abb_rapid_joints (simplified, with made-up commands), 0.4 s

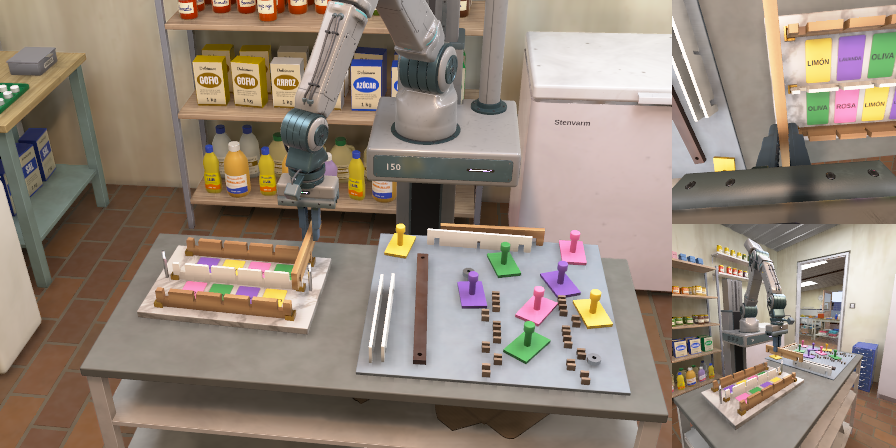R joints 21 34 -4 106 3 40 -24, 514 -200 133, 0 0 -100, -4 -100 0, 10. Torso joints 422. Base. Camera 1835 69 1009, -83 -14 -54, -14 99 -3
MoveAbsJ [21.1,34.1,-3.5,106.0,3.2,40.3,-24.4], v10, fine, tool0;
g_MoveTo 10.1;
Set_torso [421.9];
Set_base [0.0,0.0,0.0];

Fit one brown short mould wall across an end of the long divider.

MoveAbsJ [25.1,39.3,-3.4,104.5,3.5,36.5,-28.2], v150, fine, tool0;
g_MoveTo 0.0;
Set_base [-0.1,0.0,0.0];
